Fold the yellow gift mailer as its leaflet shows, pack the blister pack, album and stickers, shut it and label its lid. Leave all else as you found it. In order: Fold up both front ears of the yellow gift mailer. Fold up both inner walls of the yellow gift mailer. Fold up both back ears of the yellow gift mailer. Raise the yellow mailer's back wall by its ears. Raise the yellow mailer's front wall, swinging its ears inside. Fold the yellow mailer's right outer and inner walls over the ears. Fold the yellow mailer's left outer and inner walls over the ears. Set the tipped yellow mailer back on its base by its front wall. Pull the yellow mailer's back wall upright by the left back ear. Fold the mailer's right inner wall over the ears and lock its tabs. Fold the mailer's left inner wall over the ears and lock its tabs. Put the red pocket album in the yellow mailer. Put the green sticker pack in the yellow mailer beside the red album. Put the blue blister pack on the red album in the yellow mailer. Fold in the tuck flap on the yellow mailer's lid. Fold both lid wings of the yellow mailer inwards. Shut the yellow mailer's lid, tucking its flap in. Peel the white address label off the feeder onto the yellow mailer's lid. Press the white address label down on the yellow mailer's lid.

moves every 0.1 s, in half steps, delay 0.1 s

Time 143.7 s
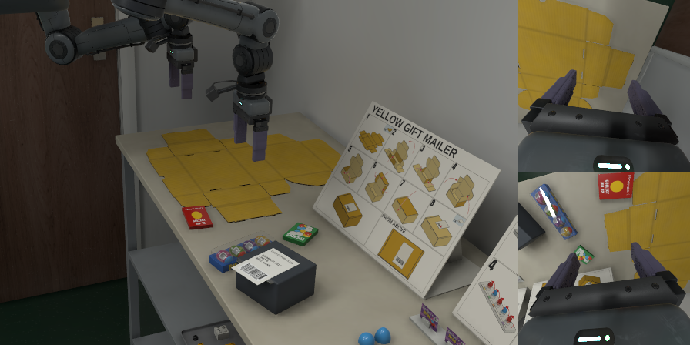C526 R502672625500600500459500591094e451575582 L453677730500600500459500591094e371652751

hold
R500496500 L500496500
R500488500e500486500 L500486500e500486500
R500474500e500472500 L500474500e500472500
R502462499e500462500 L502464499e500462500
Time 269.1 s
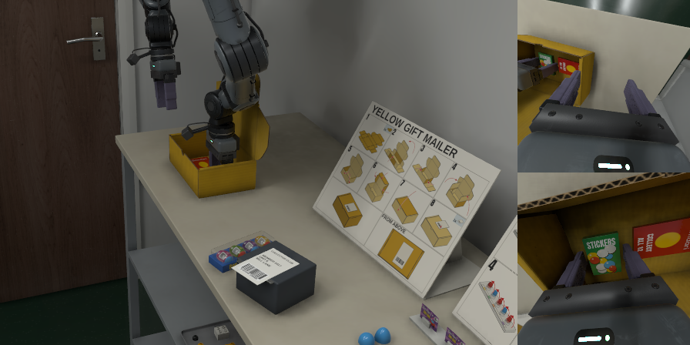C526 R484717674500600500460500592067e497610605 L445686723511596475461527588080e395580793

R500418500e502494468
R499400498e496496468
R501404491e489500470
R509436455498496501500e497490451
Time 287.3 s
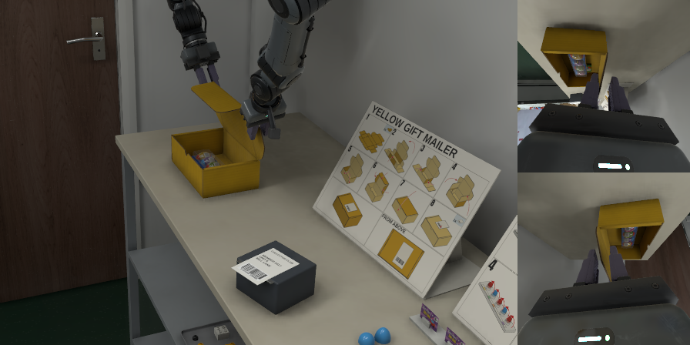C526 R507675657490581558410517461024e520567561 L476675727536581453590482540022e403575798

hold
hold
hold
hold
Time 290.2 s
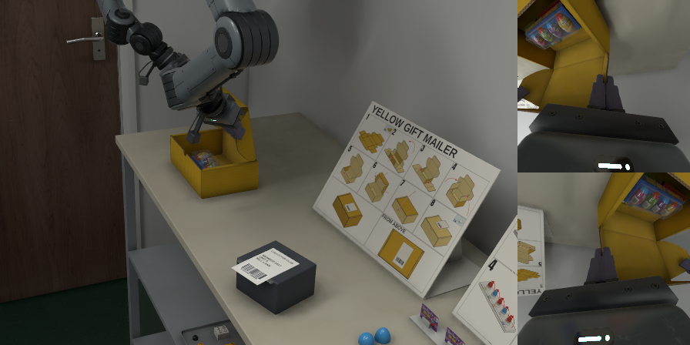C526 R496676658547571552420509560002e495594564 L470677718570572499510491599005e383595774

R489502512504536505500 L499504484493464498500
R490502514505534503500 L502502485495464497500
R489502512506534505500 L502502485495464497500e499536431
R492502513504536505500e435536533 L503502484495464497500e503534430
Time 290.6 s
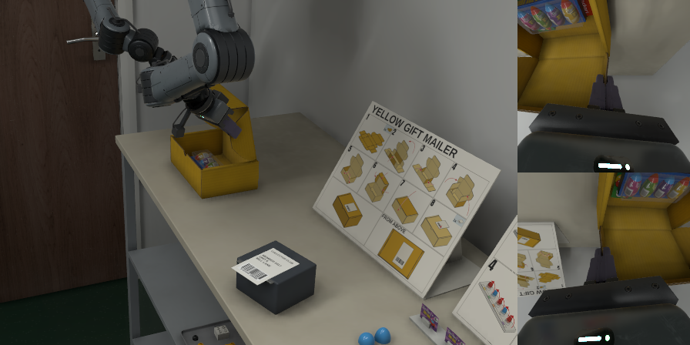C526 R493677661559570539442503581002e485603572 L470677714569571517480496598005e382603760

R494502514503536503500e422532531 L504502486495464497500
R492502513505534503500e420528533 L503502484493464498500
R491502511504532501500e425524534 L504504486494466495500e494522420
R487510504509520489500e430516524 L494512487502480485500e480510429
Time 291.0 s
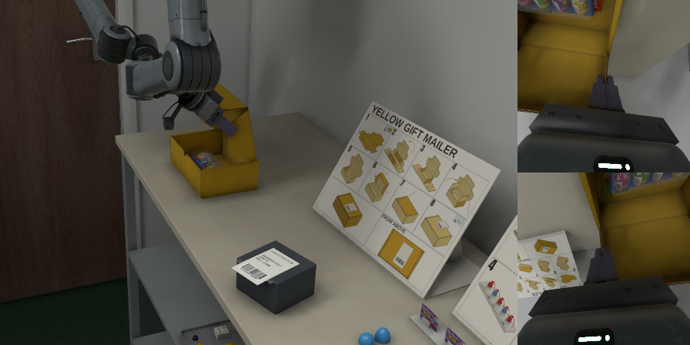C526 R492677664567570526466498594002e467610579 L471677711564570531455501589005e381608744

R479520494511506476500e437506511 L482520489511492474500e474500443
R476524489511500469500e437502513 L476524489515498468500e477496446
R478524490511500467500e436504524 L478526490515500468500e484498442
R482526491511502469500e436506537 L481528491513500469500e492500435
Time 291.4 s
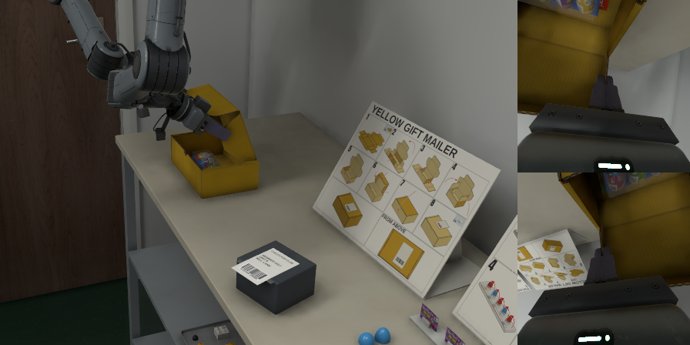C526 R488681662580553530467496594002e454611583 L467681709576553539453503588003e377608732

R482526491513502469500e436506551 L481528491513500469500e503502424
R485528492513502467500e439508572 L483528493513498469500e521506412
R487526493511502469520e435504587 L484528495511498469500e538506406
R492516496507500483500e455500562 L488518495507500481500e528502437
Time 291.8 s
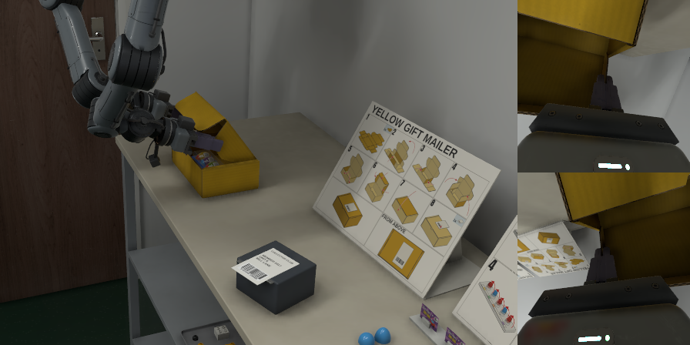C526 R484687661590528534466494594002e440612597 L464687708586527543454505589002e381610713

R494508495e482500522
R499502498500502500500 L499502498
hold
hold
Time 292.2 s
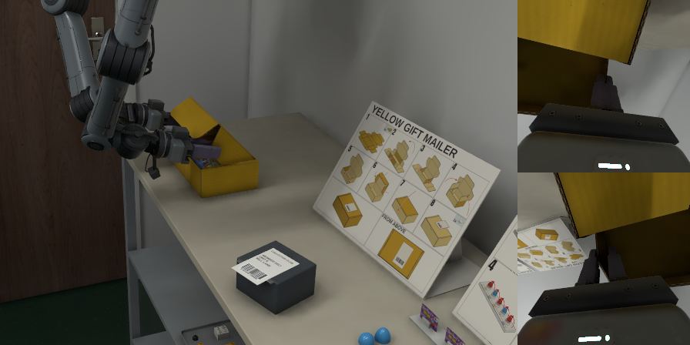C526 R483688660591522535466494594022e438612600 L462688707587522544454505589002e383609710

R495500497498500501504
R474494485
R453488471500500500507e463482476
R459484456494496502500e464474444
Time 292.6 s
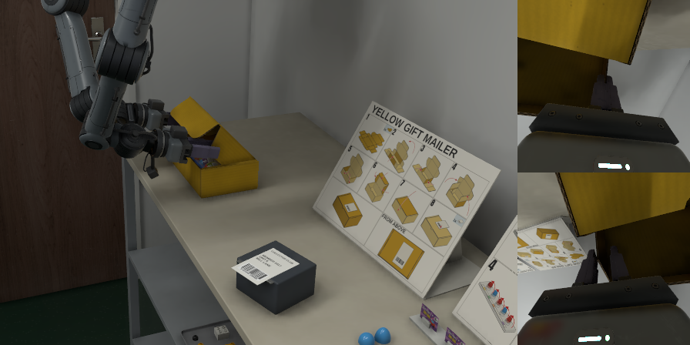C526 R480687658591523535466494594032e434610598 L462688707587522544454505589002e383609710

R478484450487490504505e484472415
R498484459480484504500e504470406
R505484475475480506506e514468410
R506484486473478506500e517466415
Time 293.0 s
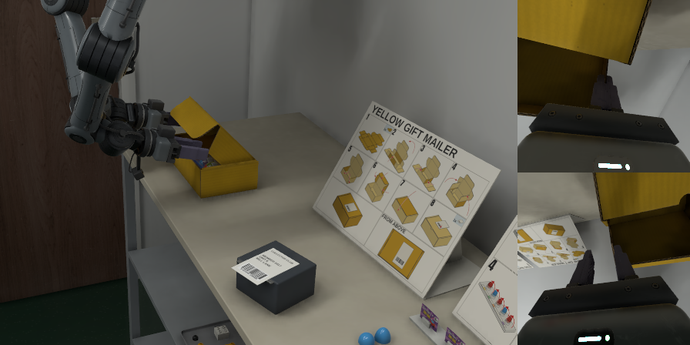C526 R476684649587530539458504591044e433603579 L462688707587522544454505589002e383609710

R506484486471478507505e524468423
R508484485471478507500
R508484485473478508505
R507484483473478508500
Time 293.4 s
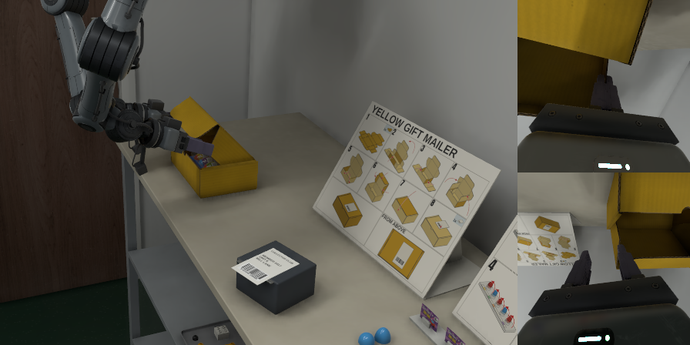C526 R477680646578544545443520579054e440597563 L462688707587522544454505589002e383609710

R508484485471478507504
R506486494473476506500
R506484505477474507500
R504484513480472508500
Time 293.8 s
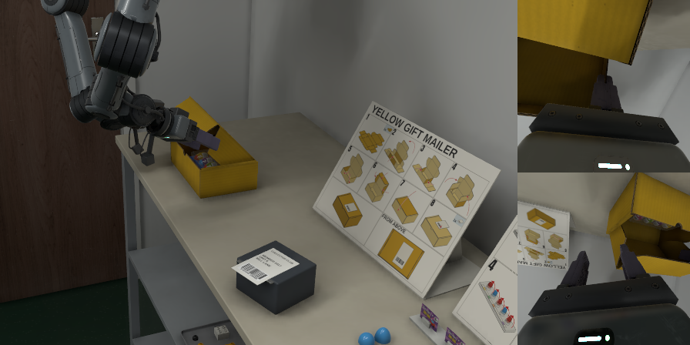C526 R479677644567558547429532562058e450591554 L462688707587522544454505589002e383609710

R505484517480472510504
R506482519480472508500
R503482518480470508500
R503484518480470508500
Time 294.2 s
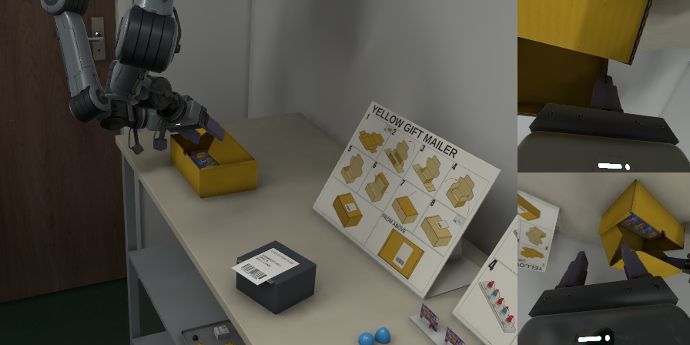C526 R479673647552570550415535540062e460588549 L462688707587522544454505589002e383609710

R505484517480472508504
R504484520480472510500
R503484522482470510500
R495490531486468509500
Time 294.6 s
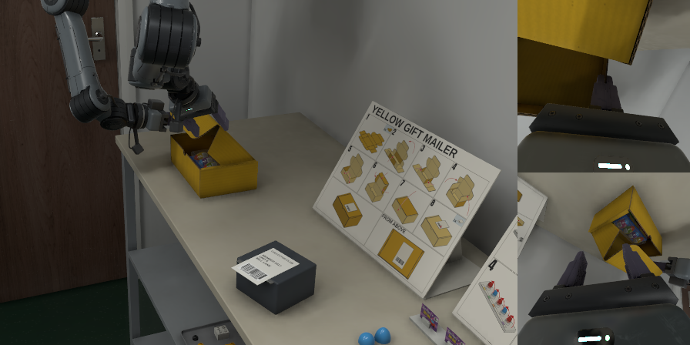C526 R480669652534581548406532511066e469586548 L462688707587522544454506589002e383609710

R488498542490466507500
R486502548494464508500
R488500548494464508500
R487500544492464509500
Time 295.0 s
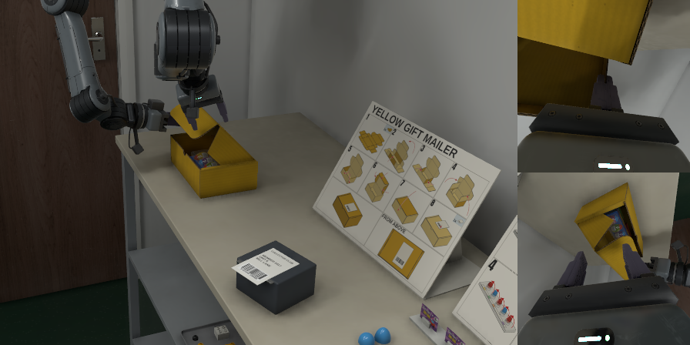C526 R478669660518585549405528487066e477589551 L462688707587522544454506589002e383609710

R485502545492466509500
R485510547493472513500
R486518548494478514500
R490530541494488514500
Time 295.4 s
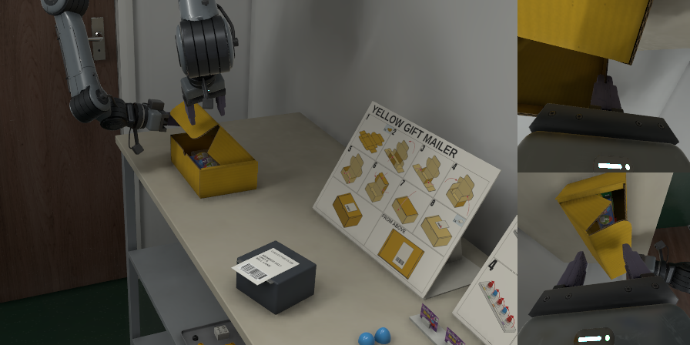C526 R475670670501589546409520464066e483596561 L462688707587522544454506589002e383609710

R489536531493496513500
R493524517496500508500
hold
hold
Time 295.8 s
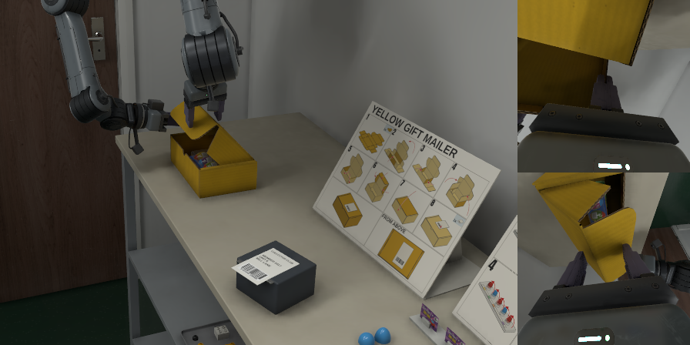C526 R473675676493590543409512460066e483601567 L462689708587522544454506589002e383609710

hold
L501500496498500501520
hold
hold
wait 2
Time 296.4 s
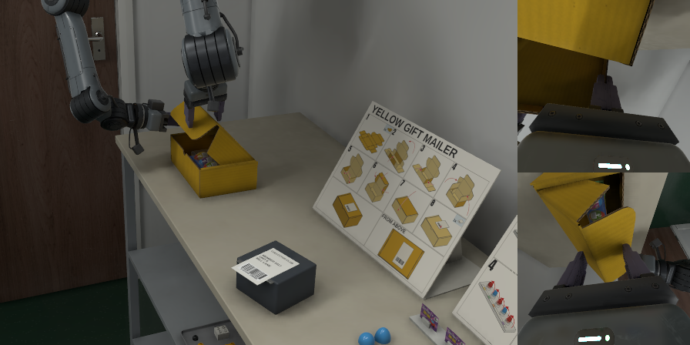C526 R473675676493590543409512460066e483601567 L462689707587522544454506589019e383609710

L501498497
hold
hold
L484496495500500500505
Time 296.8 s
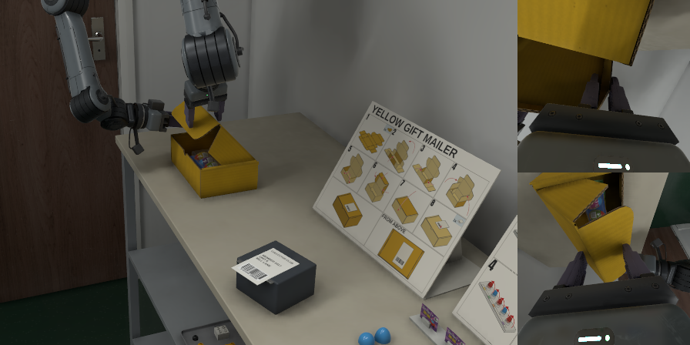C526 R473675676493590543409512460066e483601567 L462689707587522544454506589022e383609710

L458490486e466480484
L439486492501502504504e441470493
L437484513505504511500e428468525
R499510503504500492500 L451486530510508518500e434472556
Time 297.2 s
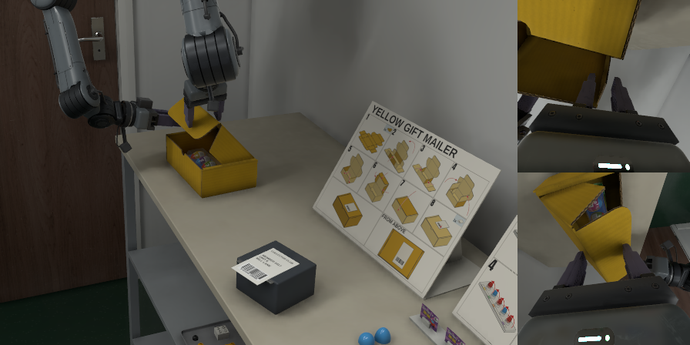C526 R473675676493590543409512460066e483601567 L452686707587525543455502589031e372604710

R496518501509500481500 L470490530512512524500
R492520496513500473495 L481492525513516529504
R494520495514502471500 L482492524514516531500
R497520497513502469489 L482494524516516531500
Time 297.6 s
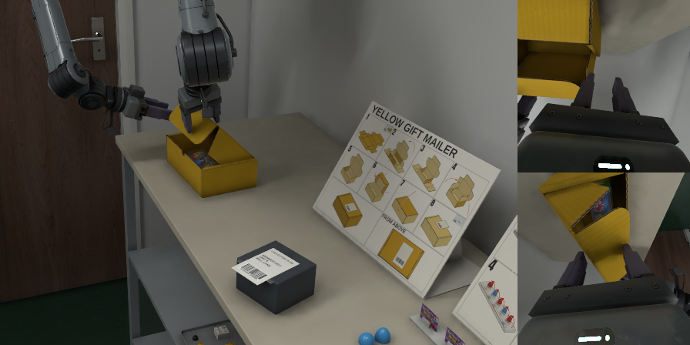C526 R472679676510585551413533462066e479600564 L446684714584541536468483593035e362599727

R497518497513500469500 L484494524515516529500
R499516498513500469485 L484492524515514529504
R501514497513500469500e473512513 L483492526516514531500
R501514497513502469490e473512515 L484492524513516529500
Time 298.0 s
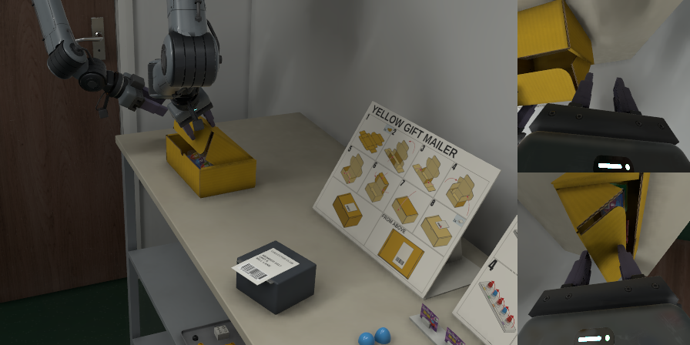C526 R472683676529575559424556467043e473602566 L442682719576556533485466593039e358595739

R504512499513502469490 L490494520512518526500
R501510497509500476500 L496496514509524522500
L506498505505530517500
R499506498502502493500 L513500500502532514500
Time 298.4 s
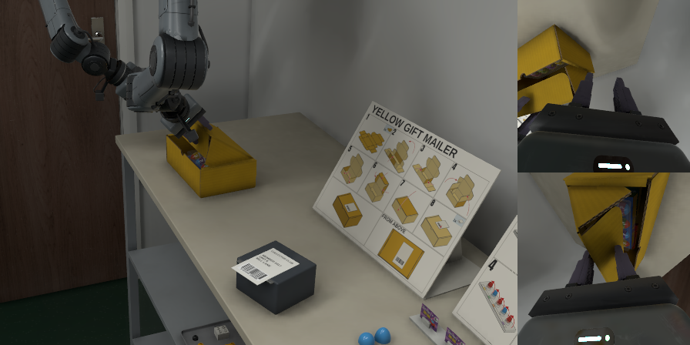C526 R472684676538567563432567470040e468604568 L441681721573565524506460591039e358590752

R495514497503502491500 L514500498500534515500
R491522497505500488497 L510500499500534515500
R491526497505500488500 L512500498500534515500
R492520496503500491500 L511500496500534515500
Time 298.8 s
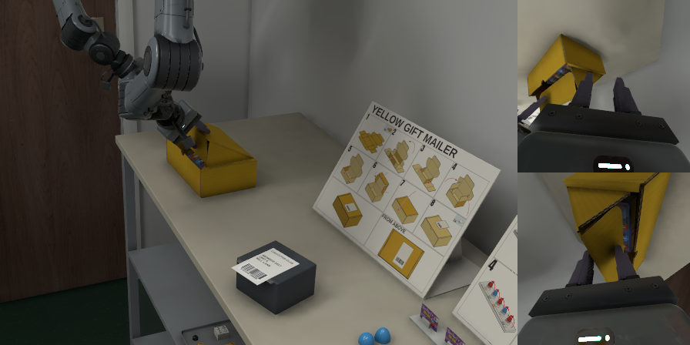C526 R471688675544562565438573473040e464606571 L444681720569573506533462586039e362586765

R497510499 L510500499500534515500
L510500497500534515500
L510500497500534513500
L508500500500534513500
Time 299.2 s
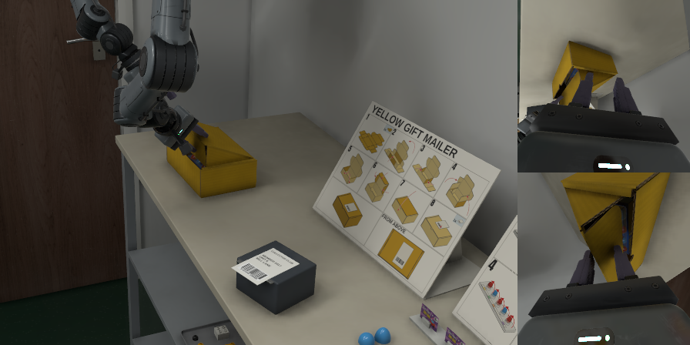C526 R470689675546560566440575473038e463606572 L446681720560579489558466574039e367582776

L508500500500536515500
L510500499500536515500
L508500500500534515500
L506500500500534515500
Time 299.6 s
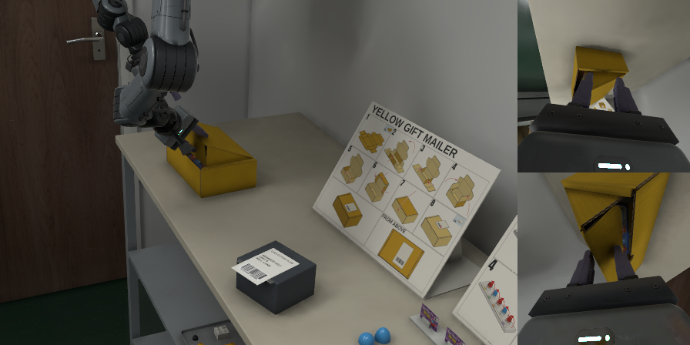C526 R470689675545560566439575473038e463606572 L448681720544586474581474553039e374579785

L506500500500534515500
L504500501502526512500
hold
hold
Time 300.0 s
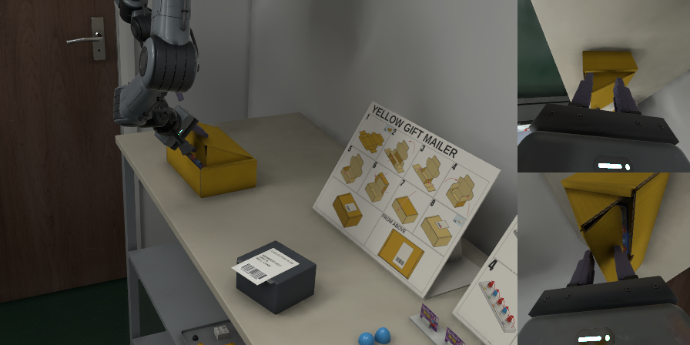C526 R470689675545560566439575473038e463606572 L449681720534589469589479540039e379578788

L500500500
hold
hold
L500500500500502500500
hold
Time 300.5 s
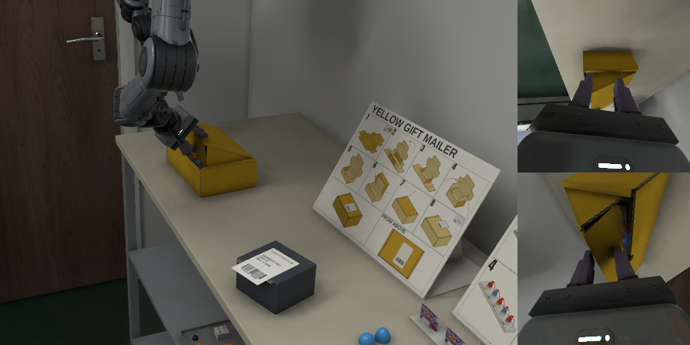C526 R470689675545560566439575473038e463606572 L449681720534589469590479539039e380578788

hold
R495506497494500514504
R491510497488500529509
R490512495485500534500
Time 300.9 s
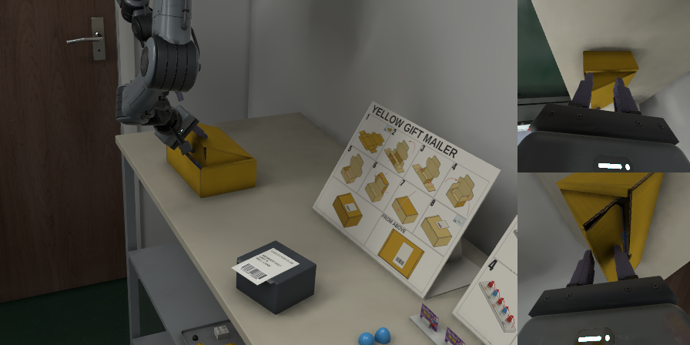C526 R469690674539567563432567470038e465605570 L449681720534589469590479539039e380578788

R487516493486500536514
R487516493484500536500
R491514497484500534504
R491516497485500534500
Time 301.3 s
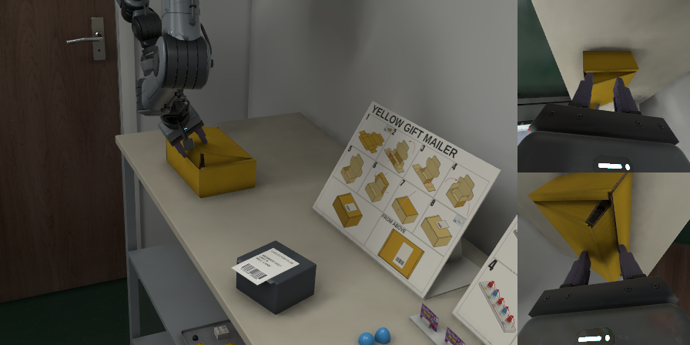C526 R467693673519582554417544464055e471603568 L449681720534589469590479539039e380578788

R491516497486500536500
R492516496486500536500
R495518497485500532500
R497516499490500522500
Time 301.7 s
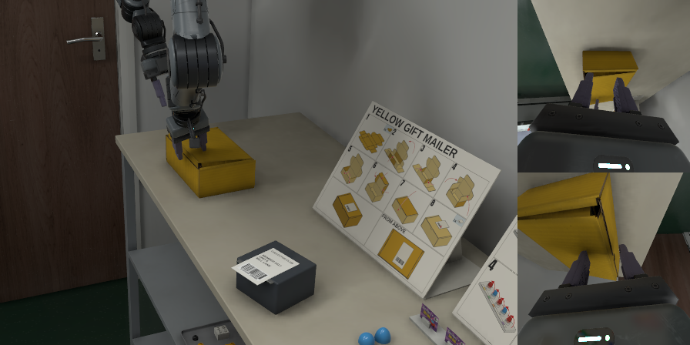C526 R465697672498589545410518461055e477603569 L449681720534589469590479539039e380578788

R498514501495500512500
R498512501498500507500
R498512501497498505500
hold
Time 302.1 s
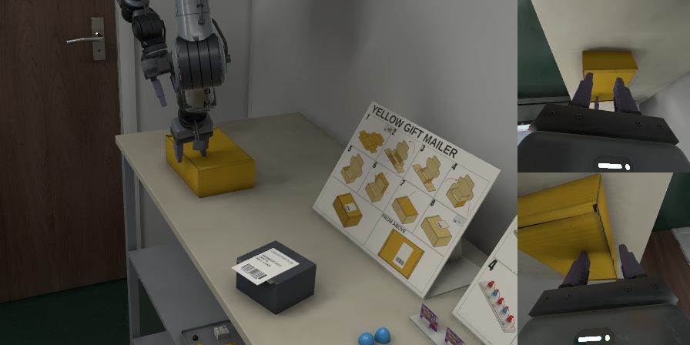C526 R465699672492590543409511460054e478604571 L449681720534589469590479539039e380578788

R497500499
R496466495500500500500
R498430486501500497492
R511426461506500486500
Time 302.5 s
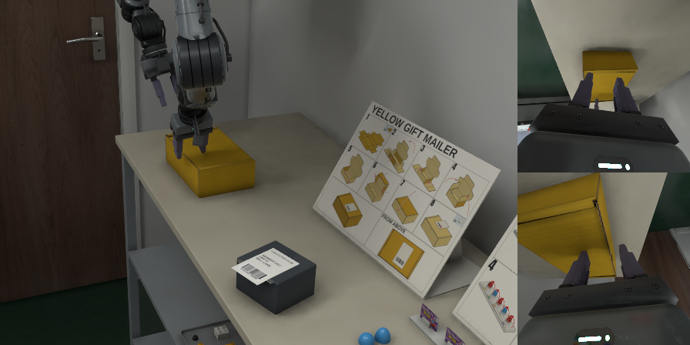C526 R465689670494590543409514460054e478601567 L449681720534589469590479539039e380578788

R521444441512500477500
R515470453507500483500
R508490485
hold
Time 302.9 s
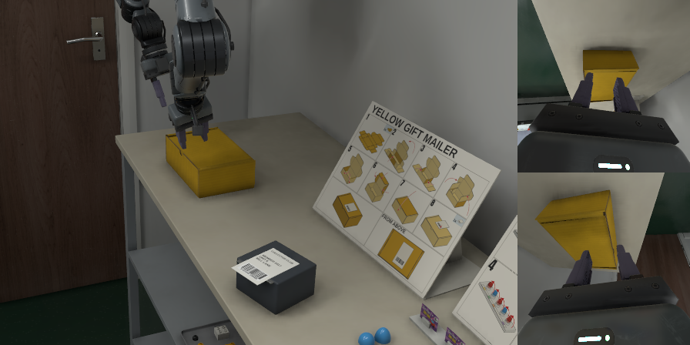C526 R468683662503588547411524461047e479594557 L449681720534589469590479539039e380578788

hold
hold
hold
hold
hold
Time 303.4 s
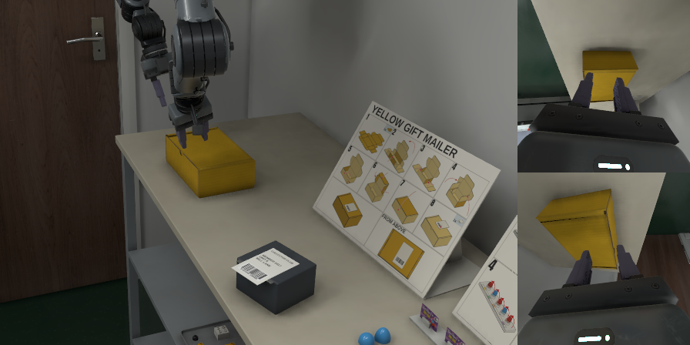C526 R468683662503588547411524461047e479594557 L449681720534589469590479539039e380578788

B497500500
B487500500
B472501500
B458502500
B449503500
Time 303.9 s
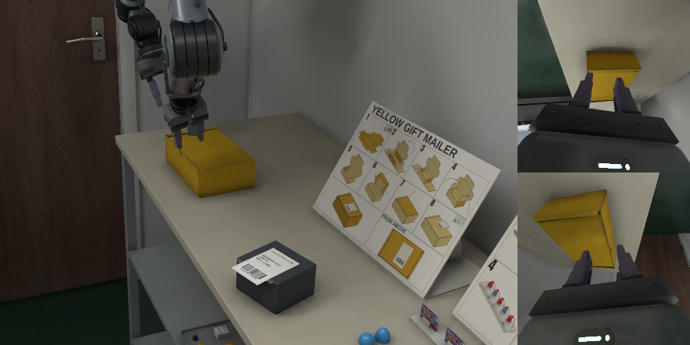C526 R458683659503588547411524461047e469594553 L439681716534589469590479539039e370578784

B443503500
B442502500
B445502500
B453502500
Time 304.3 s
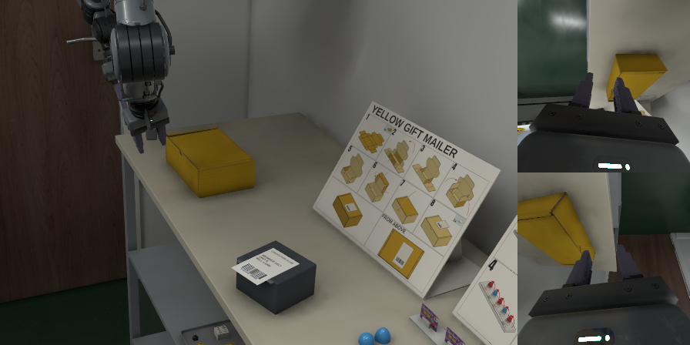C526 R437684650503588547411524461047e446594544 L418681708534589469590479539039e346578775

B464502500
B477501500
B491500500
hold
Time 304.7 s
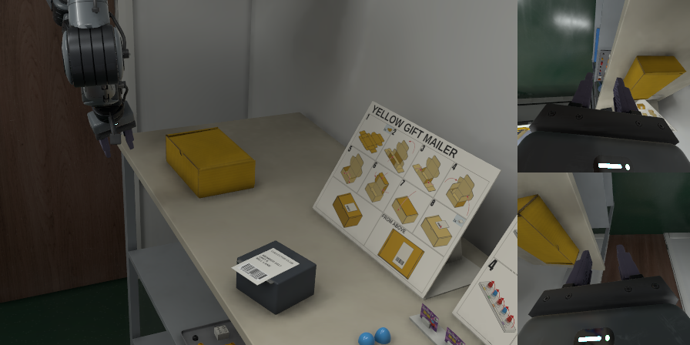C526 R423684645503588547411524461047e435594540 L405681703534589469590479539039e335578771

hold
hold
hold
hold
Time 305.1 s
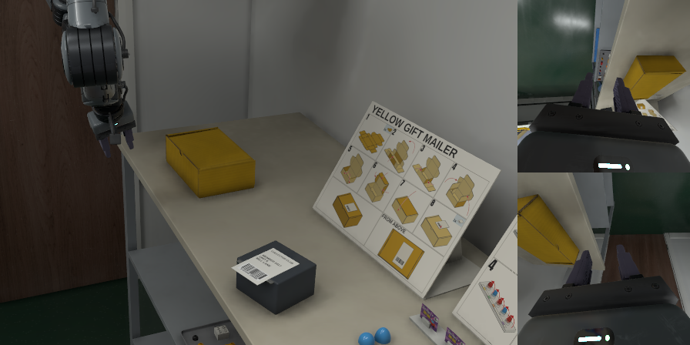C526 R424683645503588547411524461047e435594540 L406681703534589469590479539039e336578771

hold
R526500463500500494500
R552498425500498487500
R563498407500498485500
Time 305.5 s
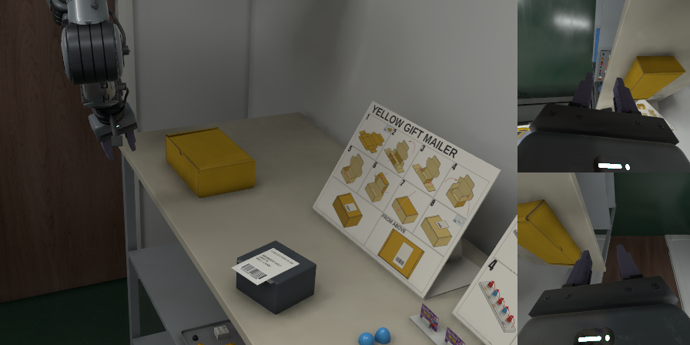C526 R430683637507588547413528460047e438588535 L405681703534589469590479539039e336578772

R560498412500498485500
R559498414500498485500
R560498412500498485500
R562498411500498485500
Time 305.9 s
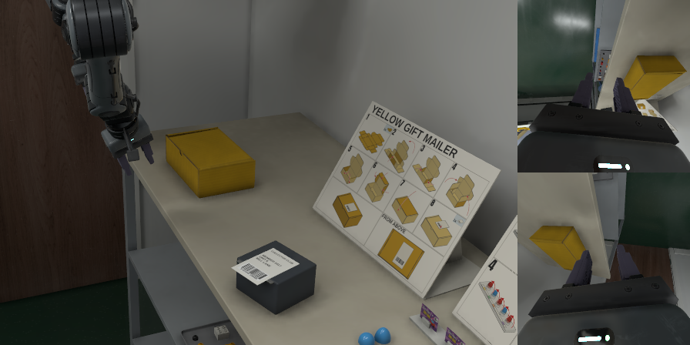C526 R443683618516587547417537459047e443574526 L406681703534589469590479539039e336578771

R560498412502498485500
R559498413501498483500
R559498413499498484500
R560498412500498485500
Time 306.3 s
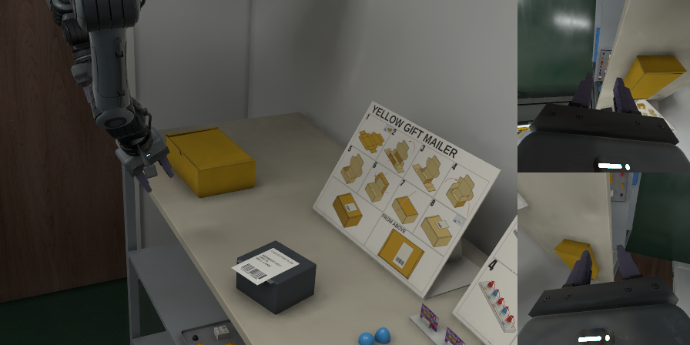C526 R457682598525584547423547458047e446562521 L405681703534589469590479539039e336578771

R561498414500500485500
R561498414500500485500
R559498414500498485500
R560498412500498485500
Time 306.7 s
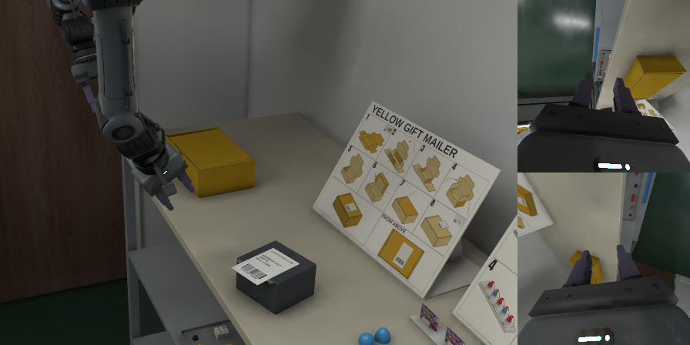C526 R472682577535581548430556456047e449555520 L406681703534589469590479539039e336578771

R560500412500498485500
R560500412499498484500
R560498412499498484500
R559498413500500485500
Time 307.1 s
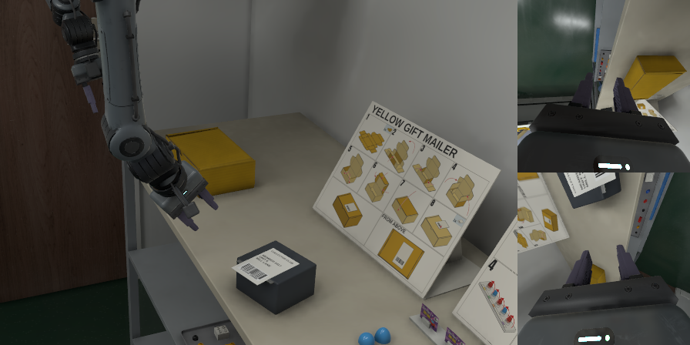C526 R485681557543576548437564455047e449553519 L406681703534589469590479539039e336578771

R559498414500500485500
R559498414500498485500
R561498414500498485500
R560498412500498485500
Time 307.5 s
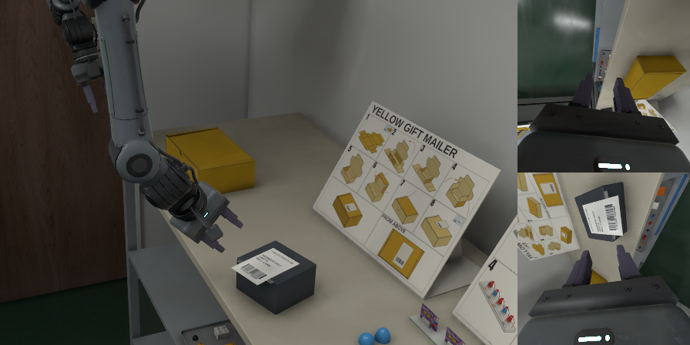C526 R497681541549572549444569455047e447557520 L406681703534589469590479539039e336578771

R557498419500500485500
R533498450499500490500
R510500484
hold
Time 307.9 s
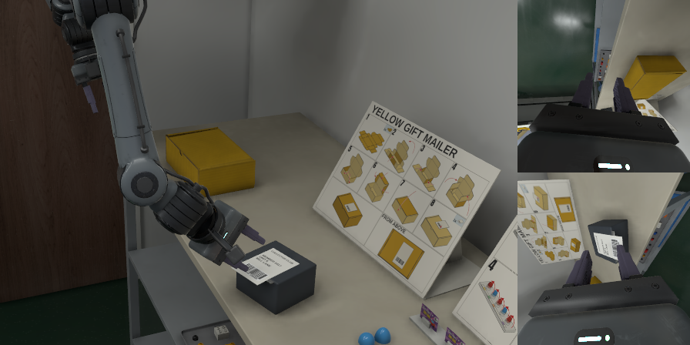C526 R505681529554568550450573454047e445564522 L405681703534589469590479539039e336578771

hold
hold
R491534524508500491500
R484566549517500482500
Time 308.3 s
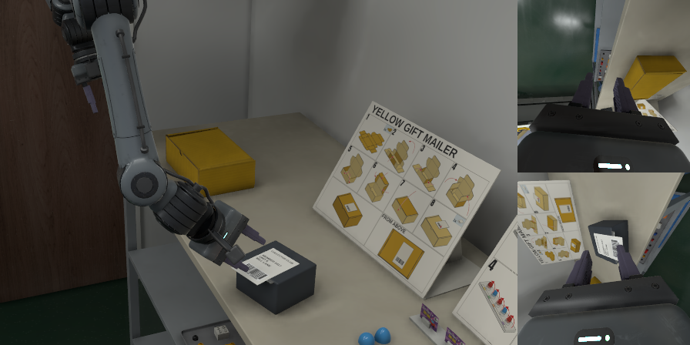C526 R505683531556566551452576456047e443568523 L406681702534589469590479539039e336578771

R481574560517500482500
R498556547510502486500
R516540533504502492500e494572563
R524530528
